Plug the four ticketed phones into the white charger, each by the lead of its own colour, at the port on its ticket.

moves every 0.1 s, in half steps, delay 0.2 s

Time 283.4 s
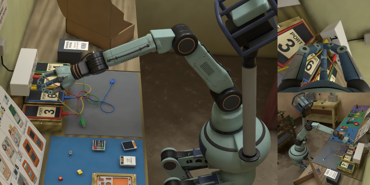C538 R427779603413549492468456584001t500491646i506503645m492505646e563726627

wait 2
Rt500513493i487493491m517490489
R488508497t500514492i485492490m518490488
R486510497m519489487
R484510495i487493491m517490488
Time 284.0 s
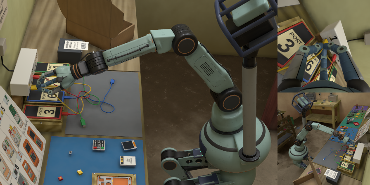C538 R427779603413549492468456584001t500491646i506503644m492505646e562726627

Rt500514492i486493491m518490488
Ri487493491
R490506497
hold
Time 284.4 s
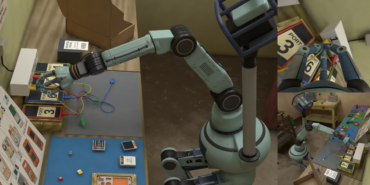C538 R426780603413549492468456584000t500491646i504502644m491504646e561727627

hold
R492506497
R494506497t500508495i494497495m512494492
R496504498t500497499i505503500m500501498
R498504498t500490501i512507503m492505501
Rt500489501i513508504m491506501
Ri514508505m492505502
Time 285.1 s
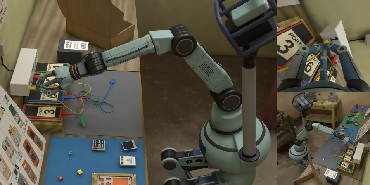C538 R426780603413549492468456584001t500490645i505503643m491505645e562727627

Ri515509506m497502501
Rt500499500i516509506
Rt500501500i508504503
Rt500501500i498499499
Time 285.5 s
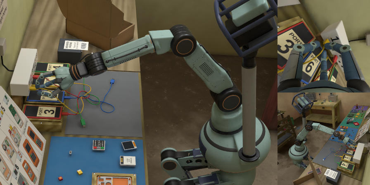C538 R426780603413549492468456584022t500480646i514508645m483510647e562727627

R502496500i495497499
R506492499
R516480499500500498500
R530468495501498492500
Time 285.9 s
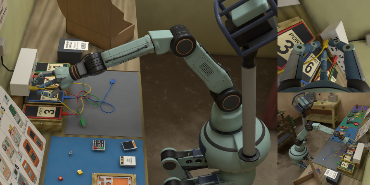C538 R426780603413549492468456584025t500481646i519511647m483510647e562727627

R543462490509494483500t500488500i510506499m490506499
R553464486518490474500t500486500i511506499m489506499
R555474483526482470500m490505500
R549486484534472471500t500496500i505503500
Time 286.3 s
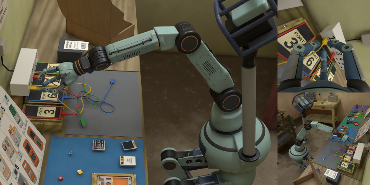C538 R432774602416554492464456582028t500478647i519511647m481511647e567723628

R543494484538466473500
R535500485540462475500
R531504487538460477500
R529508488536458479500
